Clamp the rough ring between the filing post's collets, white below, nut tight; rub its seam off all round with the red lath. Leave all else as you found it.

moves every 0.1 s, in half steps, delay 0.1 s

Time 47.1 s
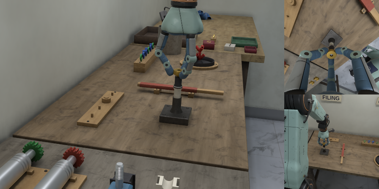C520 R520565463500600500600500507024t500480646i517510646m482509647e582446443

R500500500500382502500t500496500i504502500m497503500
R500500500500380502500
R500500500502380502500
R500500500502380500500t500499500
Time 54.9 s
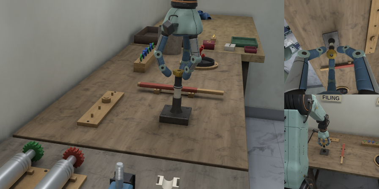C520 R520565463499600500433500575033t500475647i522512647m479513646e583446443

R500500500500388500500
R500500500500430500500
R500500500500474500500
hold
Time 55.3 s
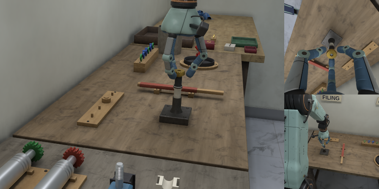C520 R520565463500600500400500510034t500475647i522513647m479513646e582446443

hold
R500500500500502500500t500505500i496498500m504498500
hold
R500500500500504500500t500505500i496498500m504497500
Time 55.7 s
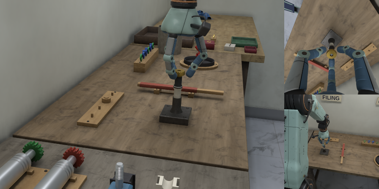C520 R520565463500600500400500508030t500478647i520512647m480512646e582446443

R500500500500506500500i496497500m504497500
R500500500500508500500t500500499i496497500m504497500
R500500500500514500500t500502499i499499499m501499499
R500500500500522500500t500515494i484491491m516491491
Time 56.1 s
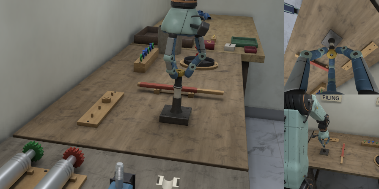C520 R520565463500600500401500513024t500479647i518510647m483510647e582446443

R500500500500530500500t500526486i470484478m529483478
R500500500500538500500t500533479i462480468m537478468
R500500500500546500500m535478468
R498498500500550500500t500531480m535477469
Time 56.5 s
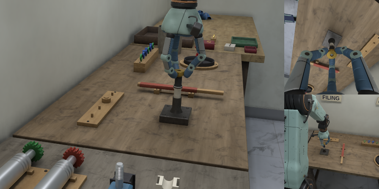C520 R520565463500600500407500537020t500482646i516509646m485510645e582446443

R498498500500552500500
R498498500500550500500
R500498500500550500500
R500498500500550500500
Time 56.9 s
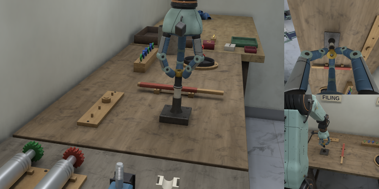C520 R520565463500600500424500566020t500482646i516509646m485510645e582446443

R498500500500550500500
R498500500500550500500
R500498500500552500500
R500498500500550500500
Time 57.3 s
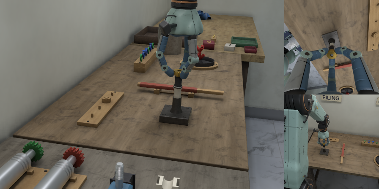C520 R520565463500600500454500589020t500482646i516509646m485510645e582446443

R500500502500550500500
R500500502500550500500
R500500500500552498500
R498500500500550498500
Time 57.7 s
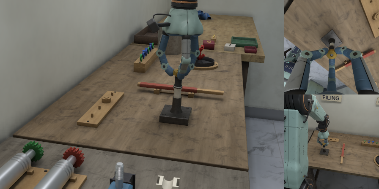C520 R520565463500600500490500599020t500482646i516509646m485510645e582446443

R500500502500550500500
R500500502500552500500
R500500502500550500500i463482469m534476469
R500500502500550500500
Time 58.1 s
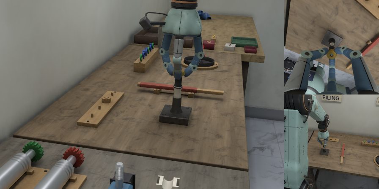C520 R520565463500600500528500596020t500482646i517508646m485510645e582446443

R500500502500552500500
R500500502500552500500
R500500502500548500500
R500500502500536500500
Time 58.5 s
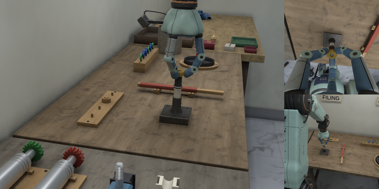C520 R520565463500600500561500579020t500482646i517508645m486510645e582446443

R500500502500526498500i461484469m532474469
R500500502500520498500
R500500502500518500500
R500500502500518500500
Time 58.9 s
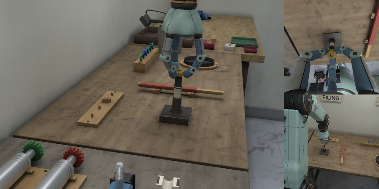C520 R520566463500600500577500563020t500482646i518507645m487511645e582446443

R500500500500494500500i460486469m531472470
hold
hold
hold
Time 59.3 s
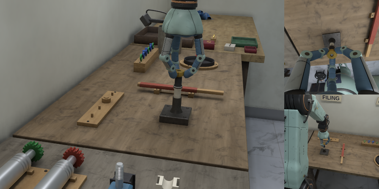C520 R520566463500600500576500565020t500482646i517508646m486510645e582446443

hold
R500500500500504500500
R500500500500508498500i460485469m531472469
R500500500500510498500
R500500500500510500500
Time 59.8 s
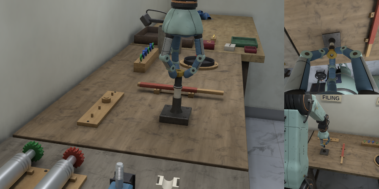C520 R520565463500600500578500563020t500482646i517508646m486511645e582446443

R500500500500498500500
hold
Rt501531480i460486469m531471469
hold
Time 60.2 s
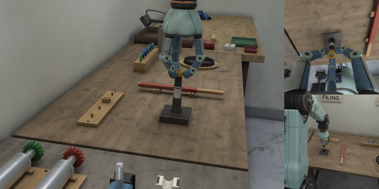C520 R520566463501600500578500563020t500482646i517508646m485510645e582446443

hold
R500500500500496500500t501524486i469486478m528479477
R500498500500492500500t500509496i487496495m509491495
R500496500500488500500t500499500i501500500m499500500
R500490500500484500500t500497500i502501500m497501500
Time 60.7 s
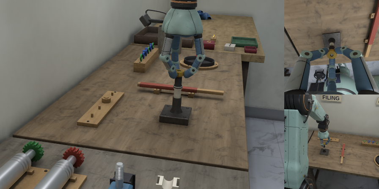C520 R520565463500600500575500567021t500481646i517509646m485510646e582446443

R500476500500466502500t500495500i504502500m496502500
R500462502500446502500t500483500i514509500m485508500
R500460510500422500500t500472500i524515500m474514500
R498466520500404500500t500473500i523515500m475513500
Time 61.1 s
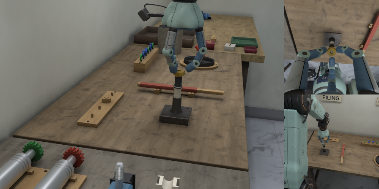C520 R520561463500600500556500583035t500474646i523512646m479513646e585445442

R495478534500394500500
R497490544500388500500
R496498550500388500500
R496500550500388502500
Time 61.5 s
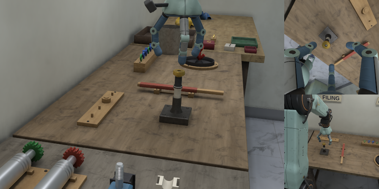C520 R520555471500600500473500596088t500447646i545526646m455526646e585445445

R496502550502388502500
R495506552502388500500
R495512552502390500500
R495520554500390500500
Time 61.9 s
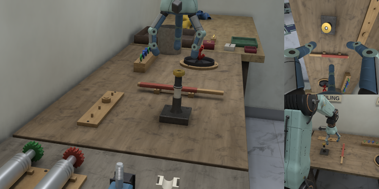C520 R519556481500600500416500554089t500447646i546526646m454526646e584446448

R494526558500388502500
R496536560502388502500
R495546562502390500500
R495556562502390500500
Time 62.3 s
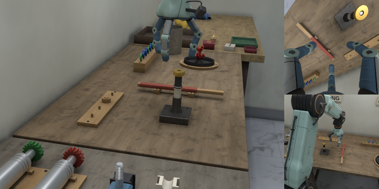C520 R518562493500600500403500474089t500447646i546526646m454526646e579451455

R495560562502394502500
R496558560502400502500
R496546546502420500500
R497534534502442500500
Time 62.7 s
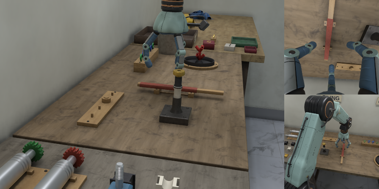C520 R517574507500600499450499414089t500447646i546526646m454526646e572460465

R498518518502470500500
R501506506500490500500
hold
hold
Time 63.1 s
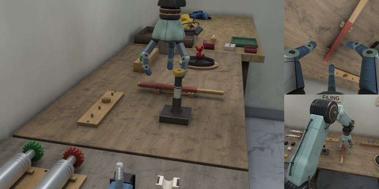C520 R517578511500600500475500403089t500447646i546526646m454526646e570464468

Rt500512500i505503500m495503500
Rt500520502
Rt500519502
Rt500519500
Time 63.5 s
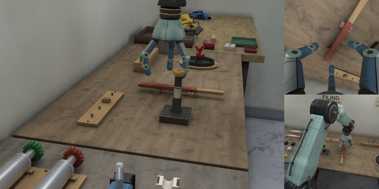C520 R517578511500600500475500403086t500461648i549529646m450529646e570464468

Rt500519498
hold
Rt500507499
hold
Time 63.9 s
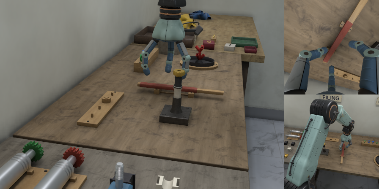C520 R517578511500600500475500403073t500482646i550529646m450529646e570464468

hold
R500526498502498500500
R500550498502494502500
R498554500
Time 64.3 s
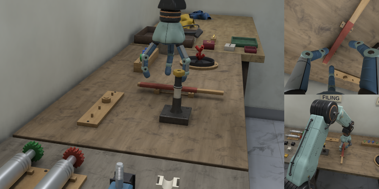C520 R517584511500600500477500403073t500483646i550529646m450529646e569466469

R500542500
R500524498
R500508500
hold
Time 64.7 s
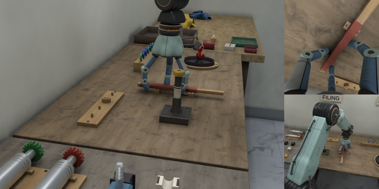C520 R517589511499600500477500403073t500483646i550529646m450529646e567469471

hold
Rt500508500i492495500m508495500
Rt500520494i483490501m516491501
Ri490494504m510494504
Rt500514494i491495504m509495504
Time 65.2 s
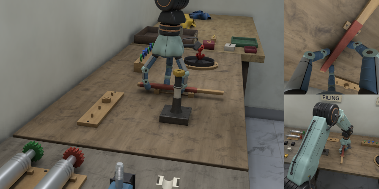C520 R517589511499600500477500403057t500491645i543525647m456525647e567469471

Rt500518489i493493503m507493503
Rt500521487i493489503m506489503
Rt500523484i493486501m506486502
Rt500523483
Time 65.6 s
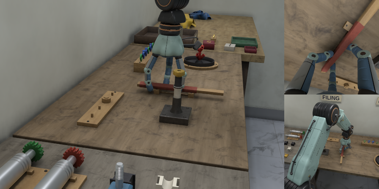C520 R517589511499600500477500403049t500498643i539528652m461528651e567469471

Rt500523482i494484500
Rt500524482
hold
hold
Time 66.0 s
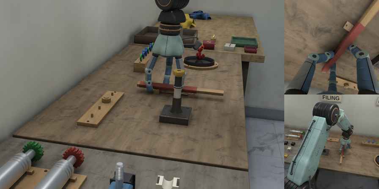C520 R517589511499600500477500403049t500500642i539529653m461529653e567468471

R500484498
R500460498
R499430496500498500500
R500414490500492500500
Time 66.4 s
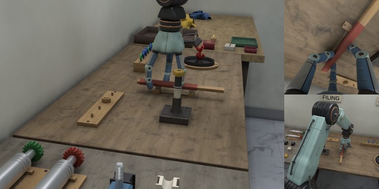C520 R517583511499600500477500403050t500500643i539529653m461530653e570464468

R501416465496476499500
R501426437492460500500
R501438416490448500500
R502448404490440498500
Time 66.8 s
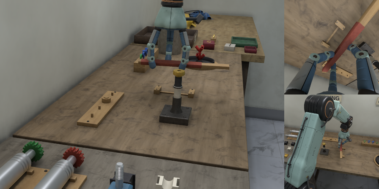C520 R517566501499600497499497400050t500501643i539529653m461530653e576454460

R502458402490438498500
R503464398488436498500
R501480396489434496500
R502494392489432494500
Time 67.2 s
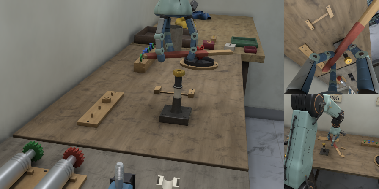C520 R517558482503600491539490408050t500501643i539530653m461530653e579450452

R500502390489432492500
R502506394490434490500
R501524406492442490500
R500544422495452493500
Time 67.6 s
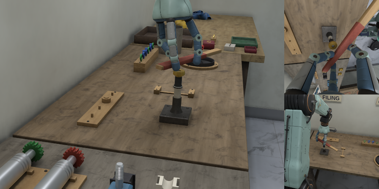C520 R518558456516598488580480444050t500501643i539530653m461530653e576450443

R499568455496472497500
R497580485
R486560507498500500500
R477528514
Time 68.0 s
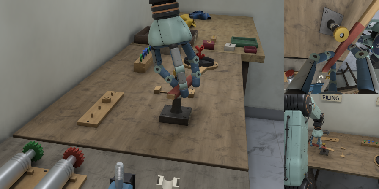C520 R517573448521597490588477459050t500501643i539530653m461530653e568457442

R482508508
R493502503
hold
hold
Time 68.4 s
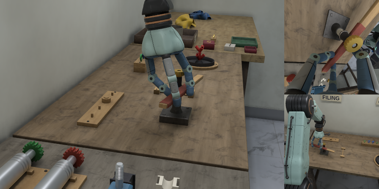C520 R514575450521597489588477459051t500501643i539532653m460530653e567459443

R485500466500488500500
R475500444500482500500
R491500486502494500500
R515498548500512500500t500497499
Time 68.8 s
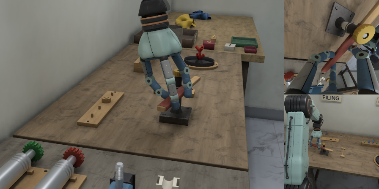C520 R512575444522597491590477464052t500502642i538534653m460529653e565460440

R532498580500522500500t500491501
R532500572500522502500t500488502
R503500515500504502500t500495499i500482499m504494500
R471500461502484500500t500504496i507485500m502496501
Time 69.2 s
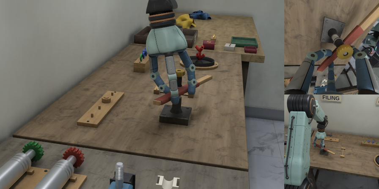C520 R517575455520597488585477453046t500491645i532528653m462519653e568458445

R460500428502474500500i507487500m498496501
R466500430500476500500
R486498487500496500500m500496500
R510500551500520500500m504494500
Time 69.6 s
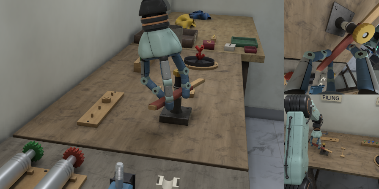C520 R511574443521597491590477463049t500491643i538528653m462516654e565460440

R528500581500536500500m506493500
R530498574500538500500m507492500
R497498526500526500500m507491500
R456500477500512500500
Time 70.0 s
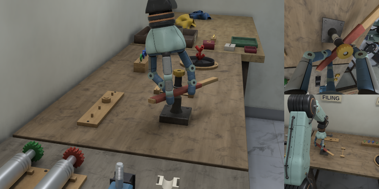C520 R517574455519597486579477444048t500491643i537529653m463515655e568458446

R428500452500510500500
R431500457502512500500
R476500499500520502500m505492499
R527500545500528502500m505491499
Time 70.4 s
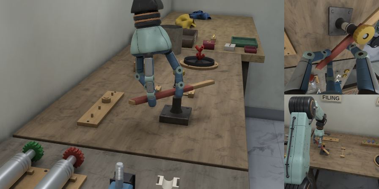C520 R505574449517597484572477435048t500489644i539529653m465512656e563463444

R556498563500530502500t500507496i502487500m506491499
R556500555500526500500
R507500526500522500500m507492499
R449500498500522500500t500506498i504485500
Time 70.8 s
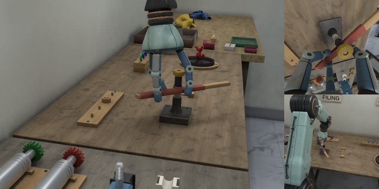C520 R515574457512597480555477420048t500490643i538530653m464513656e568458448

R415500486502524500500
R418500491500522498500
R478500510500522500500
R543500529500524502500
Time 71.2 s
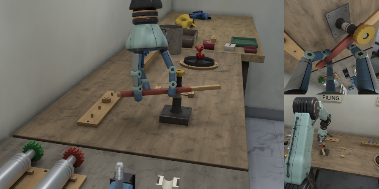C520 R501574455510597479541477412048t500489644i540529654m466512656e563464448

R579498533500524502500i502487500
R574498528500524500500
R514500519500522498500i503486500
R452500516500522498500m507491498
